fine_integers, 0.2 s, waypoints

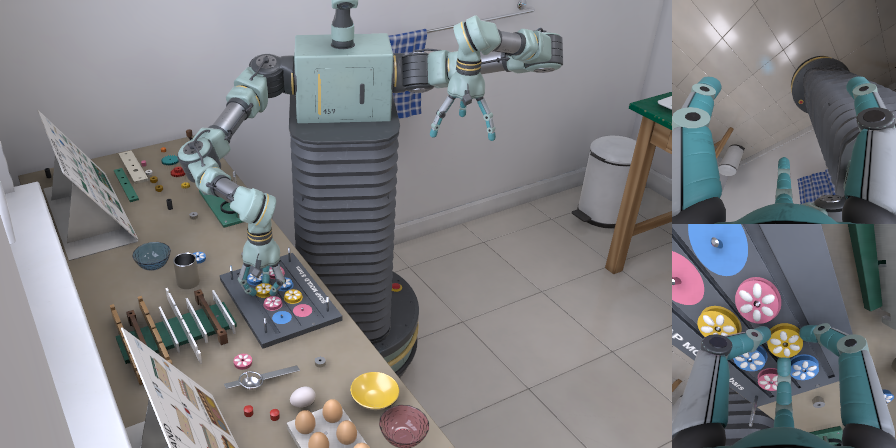R 583 -223 33, 0 0 -100, -57 -82 0, 40, tips 0 -26 147, 25 15 146, -25 15 146. L 359 289 354, 0 0 -100, 34 -94 0, 142, tips 0 82 147, 71 -41 147, -71 -41 147. Base. Camera 2019 -86 1200, -83 3 -56, 4 100 -1
58317,-22298,3265,29993,-9340,-40,3972,0,-2585,14660,2477,1479,14620,-2497,1453,14631,35899,28949,35357,-30937,-5422,51,14210,0,8200,14658,7110,-4103,14653,-7105,-4104,14655,0,0,0

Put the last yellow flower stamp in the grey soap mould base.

57589,-22384,5839,29996,-9339,-36,4796,0,-3286,14659,3023,1775,14620,-3048,1750,14631,35893,28924,35370,-30935,-5419,46,14210,0,8202,14656,7110,-4104,14652,-7109,-4105,14653,21,7,1
